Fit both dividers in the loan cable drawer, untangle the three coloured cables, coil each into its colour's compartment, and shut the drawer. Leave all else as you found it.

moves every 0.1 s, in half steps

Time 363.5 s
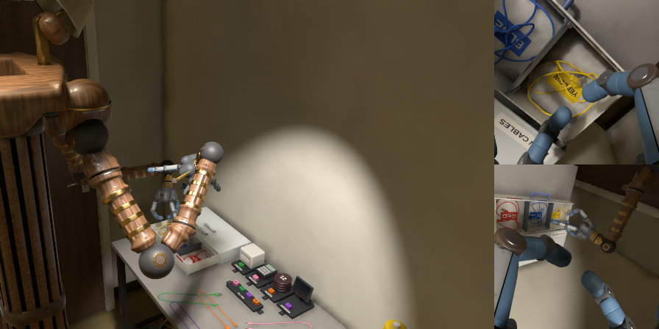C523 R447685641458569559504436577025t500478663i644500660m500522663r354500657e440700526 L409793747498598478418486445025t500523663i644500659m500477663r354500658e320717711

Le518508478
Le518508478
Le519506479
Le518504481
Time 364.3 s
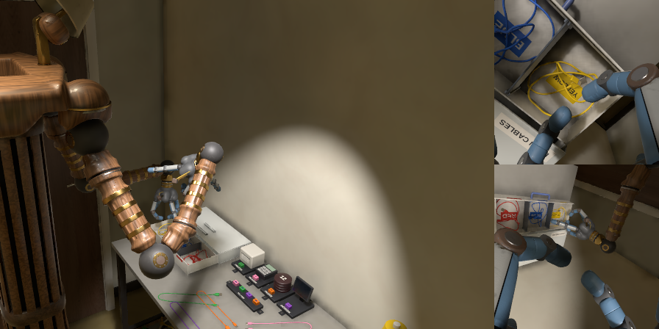C523 R447685641458569559504436577025t500478663i644500660m500522663r354500657e440700526 L409793747498598478418486445025t500523663i644500659m500477663r354500658e326720701

Le517502486
Le516502488
Le516500488
Le517500489
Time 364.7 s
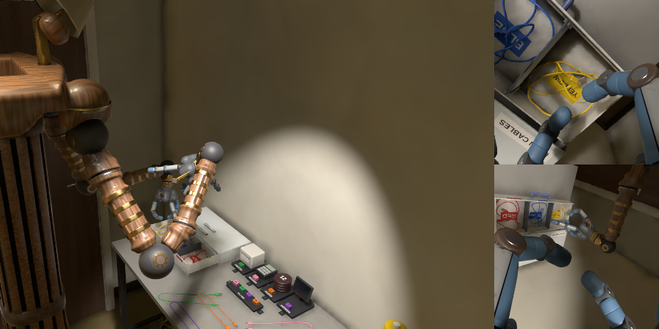C523 R447685641458569559504436577025t500478663i644500660m500522663r354500657e440700526 L409793747498598478418486445025t500523663i644500659m500477663r354500658e329721697

Lt500499500i502500498m500501500
L493486485505500496500t500495500m500505500e496510470
L488466463514498489500
L485468440519496482500t500495500m500505500
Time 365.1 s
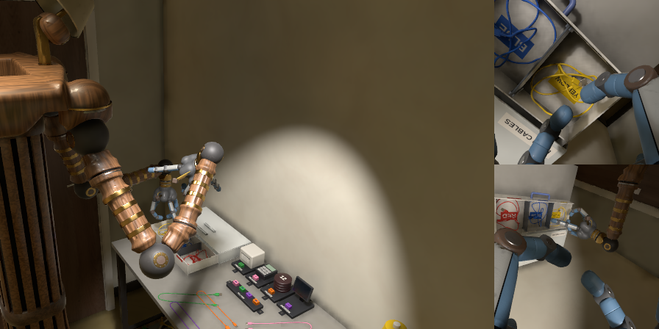C523 R447685642458569559504436577025t500478663i644500660m500522663r354500657e440701526 L409789744502599483418492444018t500519663i644500660m500481663r354500658e327724688

L484486428524496478500t500495500m500505500
L483500421525498477500t500495500m500505500
L485504420526498474500t500496500m500505500
L485504420524496473500t500497498i502500498m500504497r501500500e415498384
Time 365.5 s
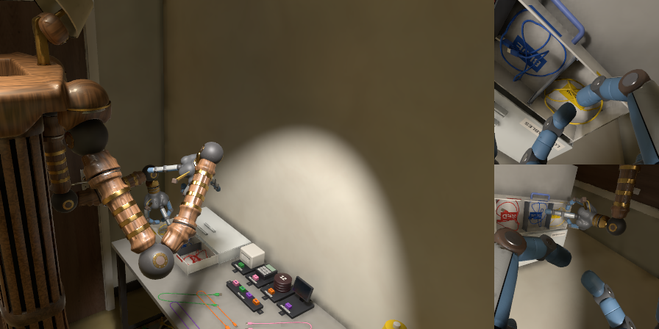C523 R447685641458568560504436577025t500478663i644500660m500522663r354500657e440701526 L406788728519598502420517443007t500513663i643500660m500486663r354500658e311728662

L484504418526496474500t500499499m500501499r500500499e401488398
L480506417529496472500t500499500i504500496m500501500r499500498e386478409
L478506415529496469500t500500501r497500497e385468410
L478504415528496470500r497500497
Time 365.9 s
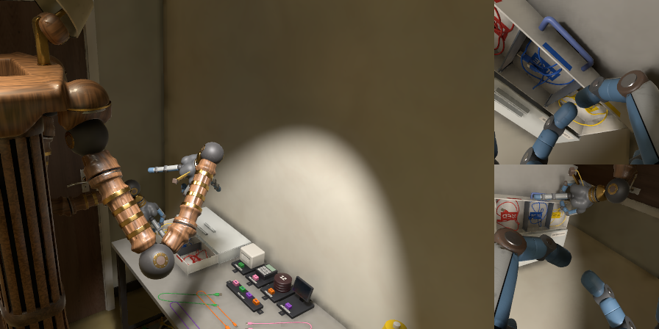C523 R447685641458568560504436577025t500478663i644500660m500522663r354500657e440700526 L404789710538590523428544447004t500512663i643500660m500488663r359500662e287723640

L482504420526496472500e410458431
L487504436521496478500r497500497e433466454
L492504455513498484500r497500497e456476477
L497502480507500492500r497500497e477488493
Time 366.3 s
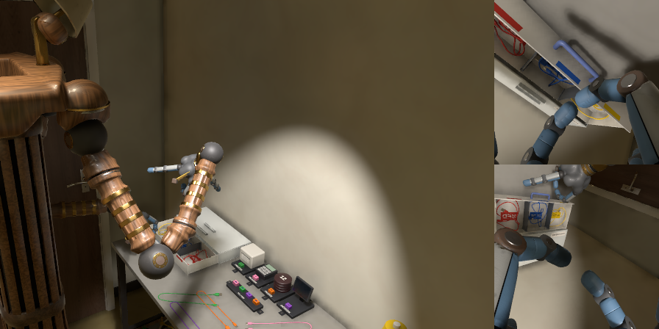C523 R447685641458568560504436577025t500478663i644500660m500522663r354500657e440700526 L402789696551578537438563453004t500512663i643500660m500488663r361500664e272716629

L499500496502500496500r497500497
hold
Lr495500496
L496502498r494500495
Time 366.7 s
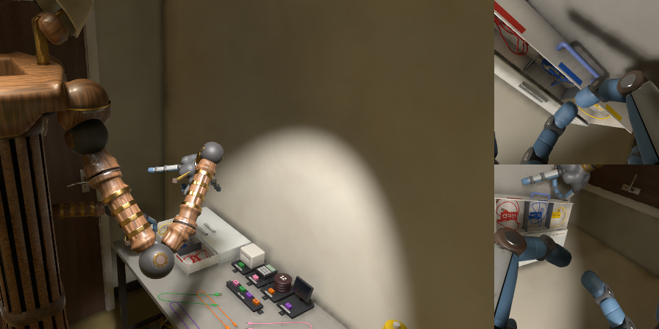C523 R447685641458569559504436577025t500478663i644500660m500522663r354500657e440700526 L402789696552577538439564454004t500512663i643500660m500488663r363500665e271715629

L498518501
L502536503r495500496
L506560508r495500496
L512578511r495500496
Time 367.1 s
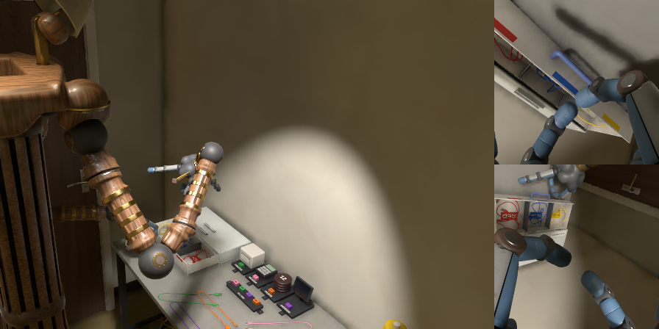C523 R447685641458569560504436577025t500478663i644500660m500522663r354500657e440700526 L403797696552577538439564454004t500512663i643500660m500488663r357500661e274716630

L521576517r497500497
L529562523
L534536527
L538510528
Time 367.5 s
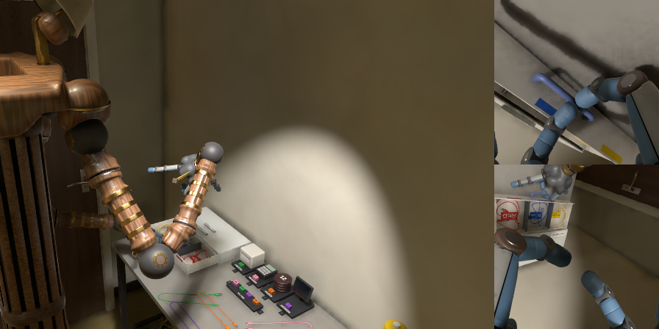C523 R447685641458569559504436577025t500478663i644500660m500522663r354500657e440700526 L410811701552576538439565454004t500512663i643500660m500488663r355500658e283721637

L545498533
L548498538
L554500542
L555500543m500498502
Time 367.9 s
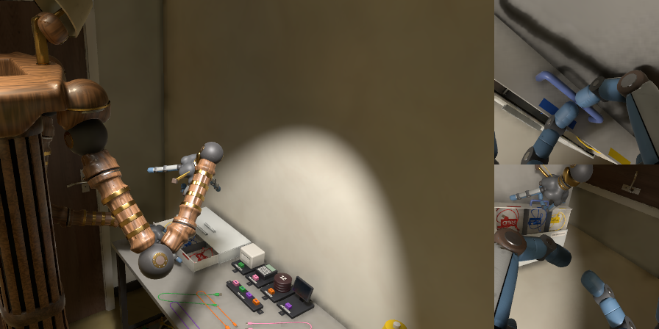C523 R447685641458569560504436577025t500478663i644500660m500522663r354500657e440700526 L420811709552576538439565454003t500512663i643500660m500489662r354500658e292725645

L555498543
L555498543
L556498542
L554498542
